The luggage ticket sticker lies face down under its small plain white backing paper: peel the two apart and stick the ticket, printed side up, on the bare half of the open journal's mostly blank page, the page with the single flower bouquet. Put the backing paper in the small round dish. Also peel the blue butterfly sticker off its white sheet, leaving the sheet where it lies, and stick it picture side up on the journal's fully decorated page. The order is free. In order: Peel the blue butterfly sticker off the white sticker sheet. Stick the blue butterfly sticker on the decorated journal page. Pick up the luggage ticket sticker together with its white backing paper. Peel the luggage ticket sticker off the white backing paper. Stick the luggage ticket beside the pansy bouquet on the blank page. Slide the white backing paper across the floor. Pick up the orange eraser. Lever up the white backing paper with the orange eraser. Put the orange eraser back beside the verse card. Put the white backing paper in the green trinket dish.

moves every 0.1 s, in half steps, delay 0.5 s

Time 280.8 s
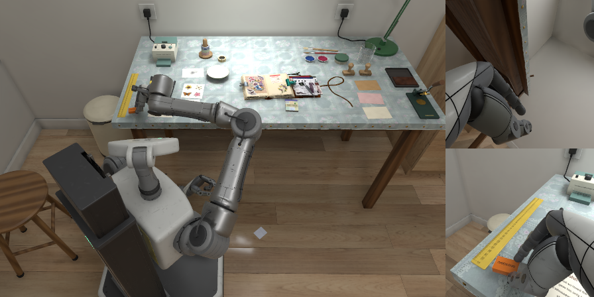C548 R408719504451586490480500598008t516532634i518565636m507548569r489545561e517687442 L488787447586489449459544420002t516463634i517436636m507453580r489456571e350820456

R512492497t502520494
R525484494t502520494
R537476493t502520494
R545472493t502520494
R555472492500500498500t502520494
R565474489t502520494
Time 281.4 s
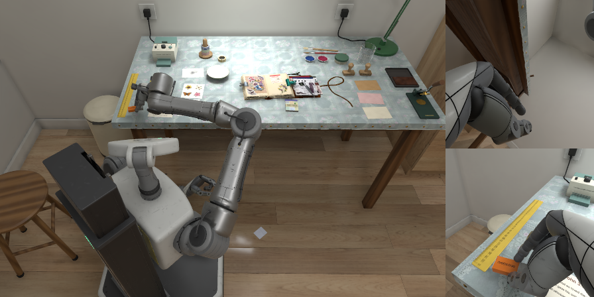C548 R408717505451586490480500598008t516532634i518565636m507549567r489547560e516686442 L488787447586489449459544420002t516463634i517436636m507453580r489456571e350820456

R575480487500502498500t502520494
R581484486502502496500t502520494
R587488484t502520494
R591492482502500496500t502520494e563508456
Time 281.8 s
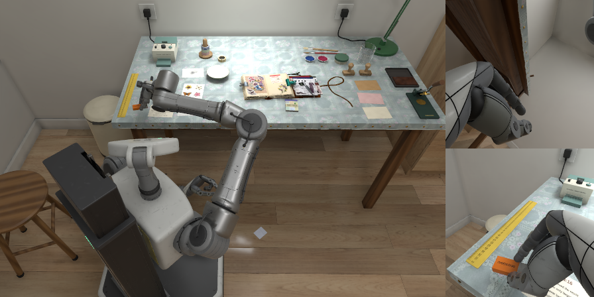C548 R414713504451586490480499598008t516533634i518565636m507549567r489547560e522686439 L488787447586489449459544420002t516463634i517436636m507453580r489456571e350820456

R595494483502500494500t502520494
R596492481502502494500t502520494
R593492483502502494500t502520494
R593492483t503520494
